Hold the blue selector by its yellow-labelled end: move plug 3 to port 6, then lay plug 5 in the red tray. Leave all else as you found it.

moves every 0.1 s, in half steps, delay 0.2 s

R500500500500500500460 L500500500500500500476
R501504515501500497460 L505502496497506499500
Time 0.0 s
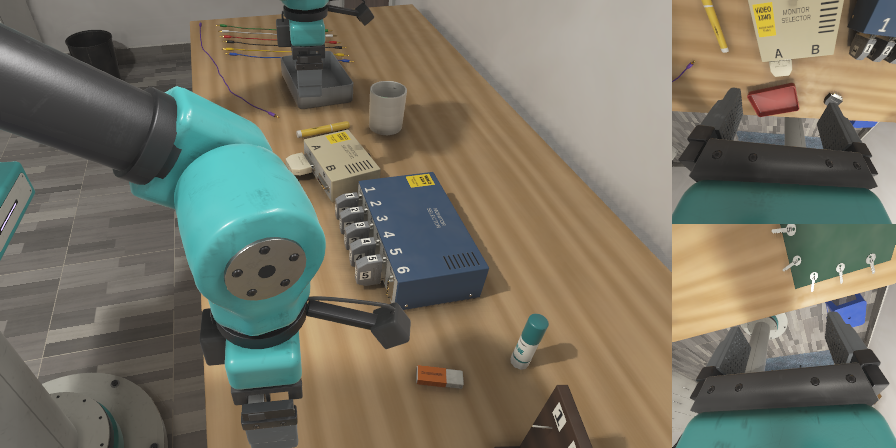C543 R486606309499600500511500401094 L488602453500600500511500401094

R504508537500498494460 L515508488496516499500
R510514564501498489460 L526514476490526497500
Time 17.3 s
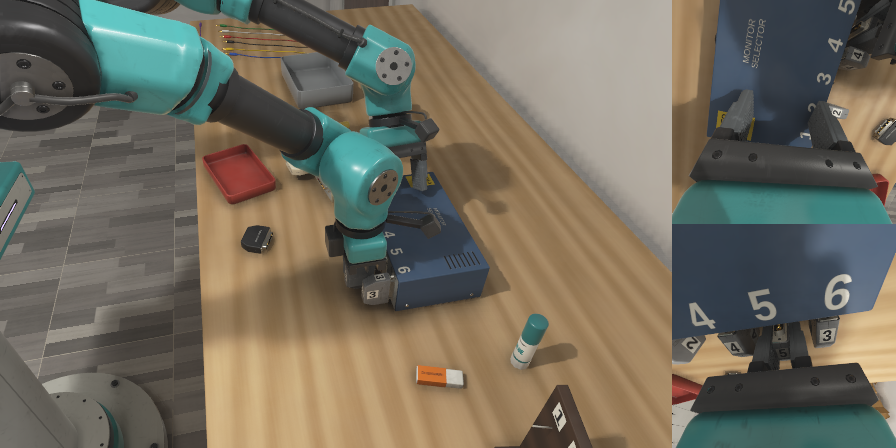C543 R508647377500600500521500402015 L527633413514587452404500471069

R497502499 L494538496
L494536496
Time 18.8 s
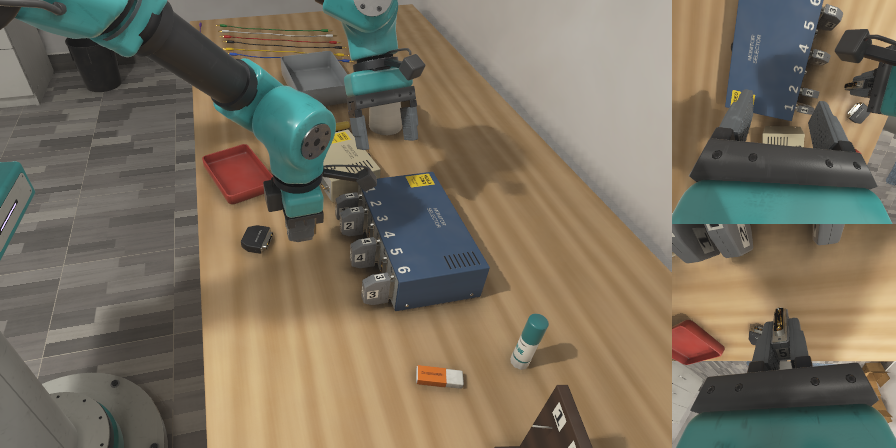C543 R483637398496599511528512405015 L518606419517586452404504472070

R443488598515490506500 L442464546500498506500
R444488596515492506500 L457482534500498506500
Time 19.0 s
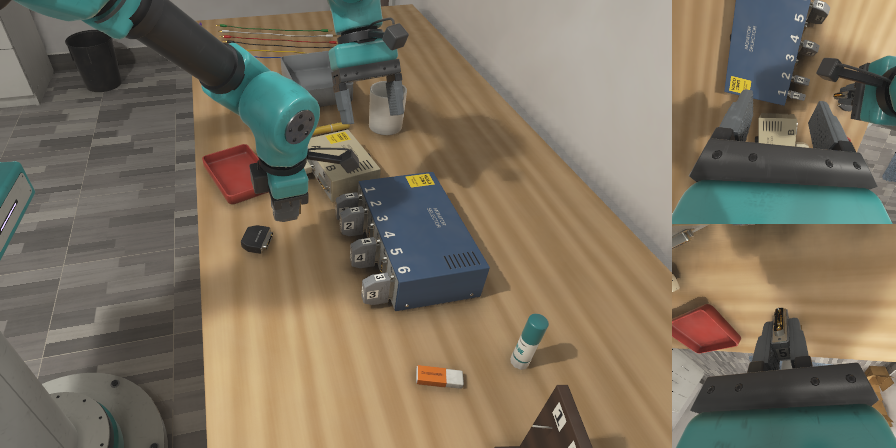C543 R478636406494599515530516406015 L513601423517586452404503471070

R440490597517492507500 L471490521
R442490594517490505500 L488498508501500502500
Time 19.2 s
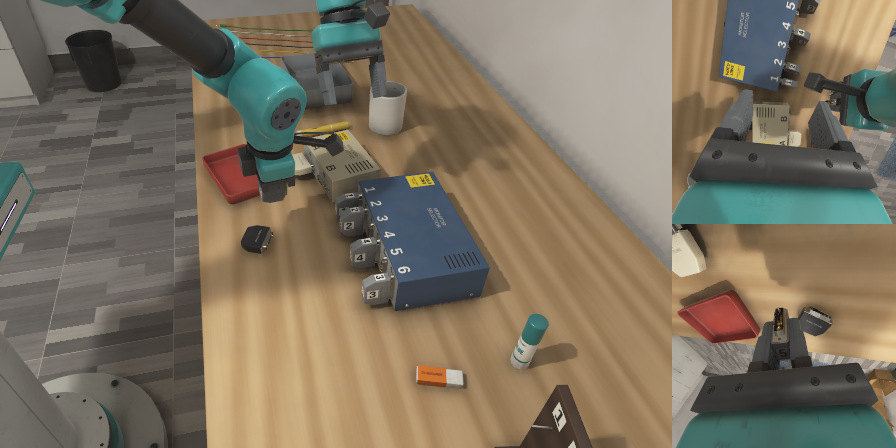C543 R471634419491597521534523409015 L505596429516586452404501470070

R442488596515490506500
R445490593515490506500
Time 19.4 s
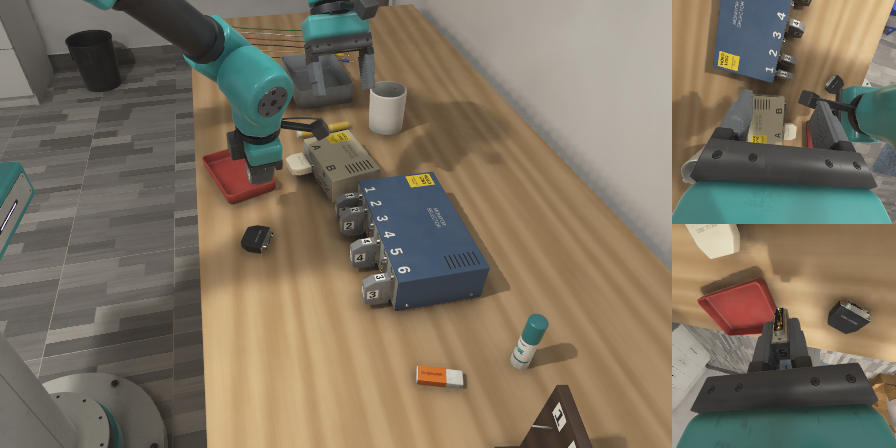C543 R464633430488595527536530412015 L503595430515586452405500470070

R446496589515490506500
R460512567510492505500 L500500500
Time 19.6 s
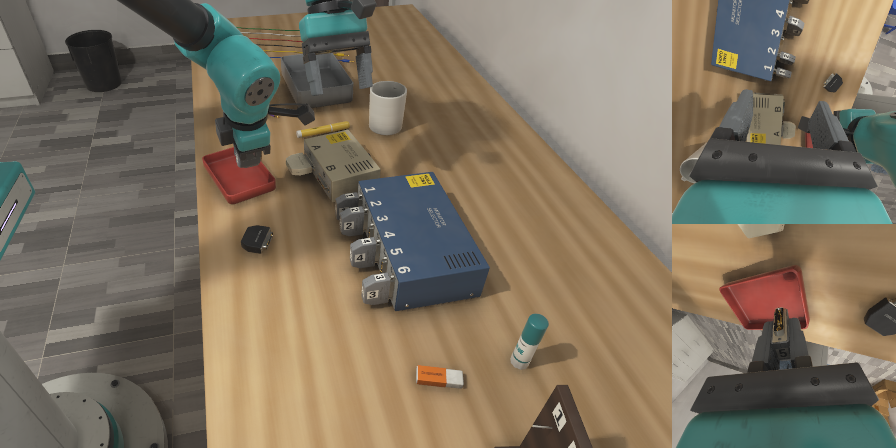C543 R458632441485594531539535415015 L503595431515587452405500470070

R475528543508496504500
R488530519
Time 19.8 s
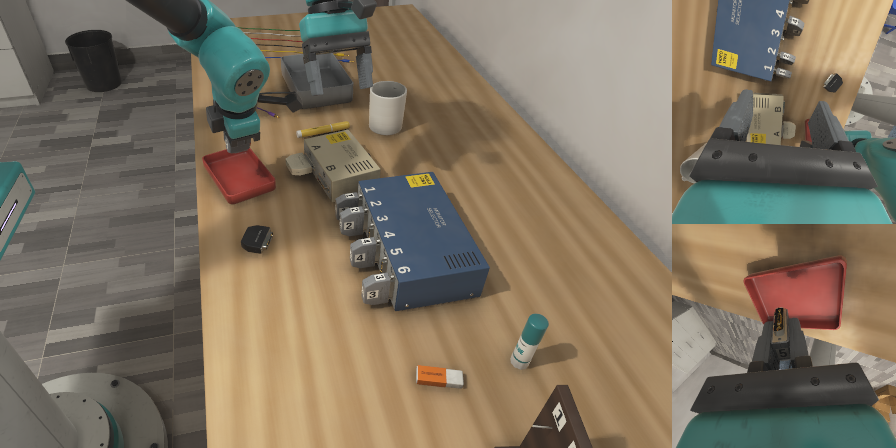C543 R452632450482592535541540418015 L503595431515587452405500470070

R496524508
R501516502
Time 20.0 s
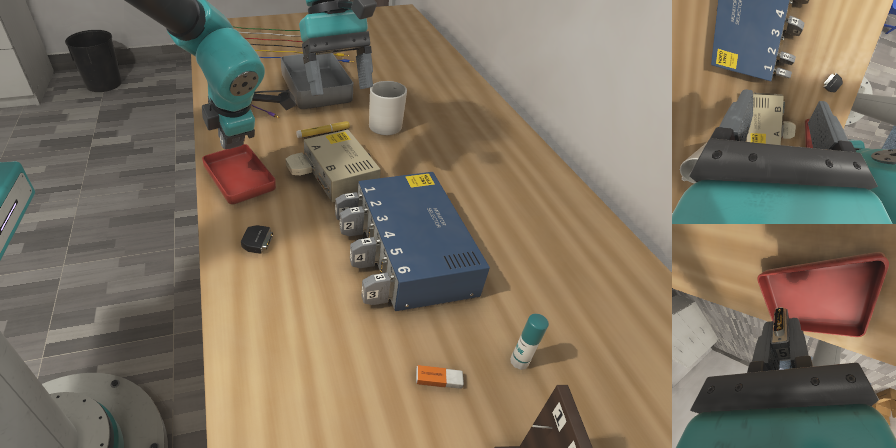C543 R450635454481591537542542419015 L503595431515587452405500470070

R500508500
hold
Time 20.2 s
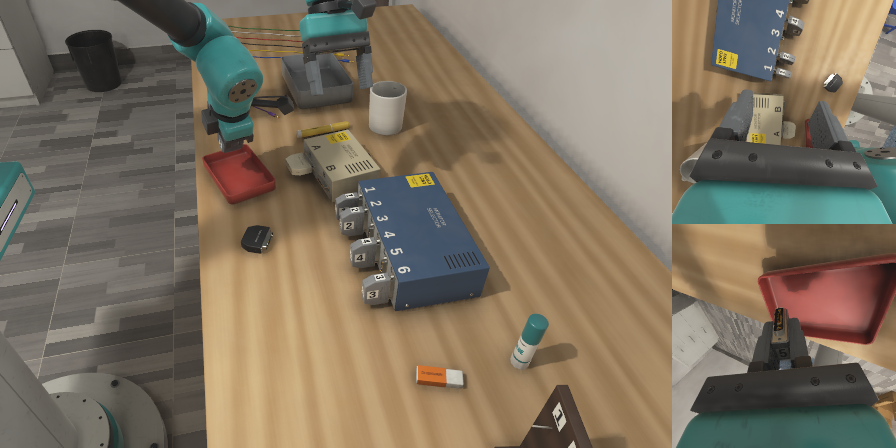C543 R450638454481591537542542419015 L503595431515587452405500470070

hold
hold
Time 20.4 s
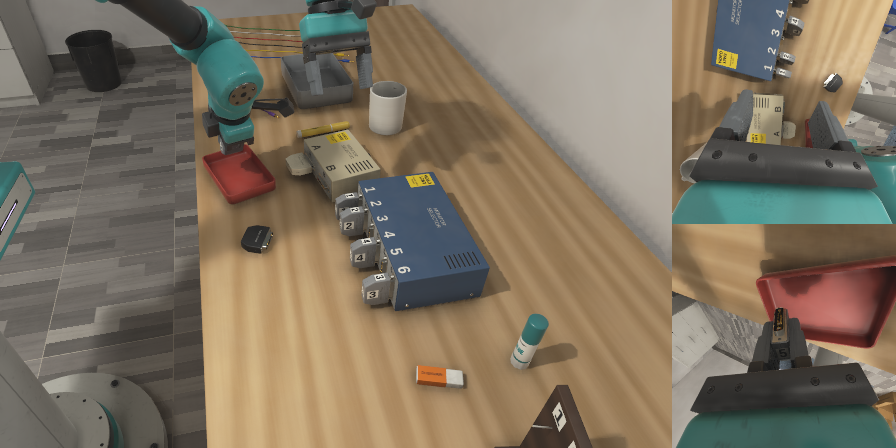C543 R450638454481591538542542419015 L503595431515587452405500470070

R497522499500494500500
R493540498500490500500
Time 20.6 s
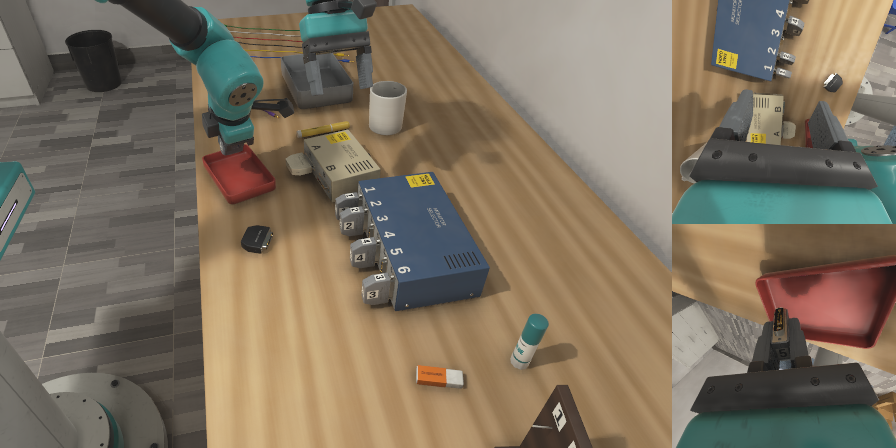C543 R450638454481591537542542419015 L503595431515587452405500470070

R493544498500492500500
R497534499
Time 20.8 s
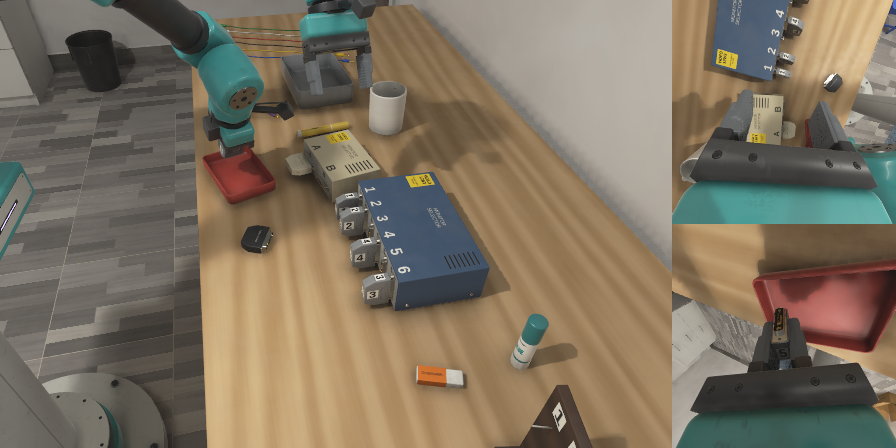C543 R449643454479591537545542421015 L503595431515587452405500470070

R500526500
R500514500
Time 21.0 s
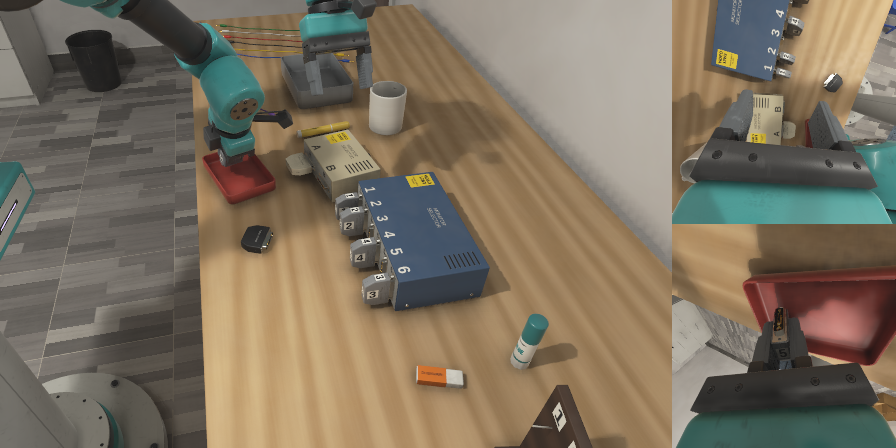C543 R448647454479591536546542422015 L503595431515587452405500470070

R500506500
hold
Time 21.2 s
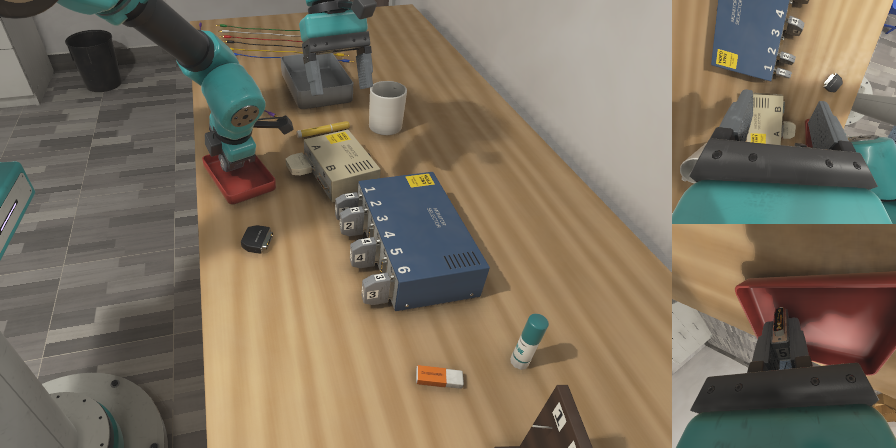C543 R449648454479591537546542422015 L503595431515587452405500470070

hold
R500506500500500500523
hold
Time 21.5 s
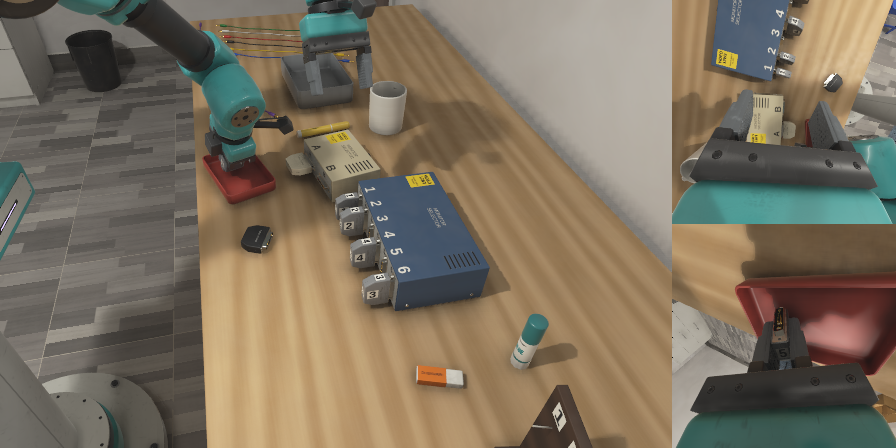C543 R449648454479590537546543422015 L503595431515587452405500470070

hold
hold
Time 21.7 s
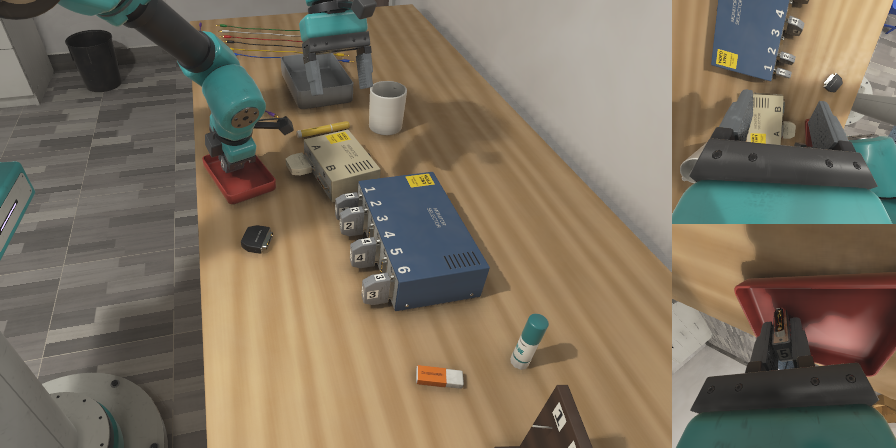C543 R449649454478590537546543422027 L503595431515587452405500470070

hold
hold
